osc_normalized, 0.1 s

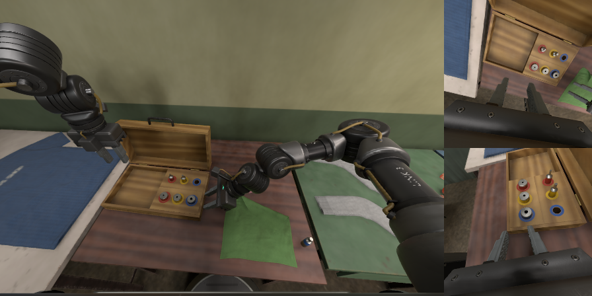R 384 52 109, 2 69 -72, 100 -2 0, 40. L 436 329 283, 0 0 -100, 0 -100 0, 40. Base. Head 0 45. Camera 132 0 634, 71 0 -71, 0 -100 0

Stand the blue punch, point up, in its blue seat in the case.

[-0.043, -0.143, 0.000, -0.018, -0.001, 0.026, 0.28, 0.000, 0.000, 0.000, 0.000, 0.000, 0.000, 0.28, 0.000, 0.000, 0.000, 0.000, 0.000]
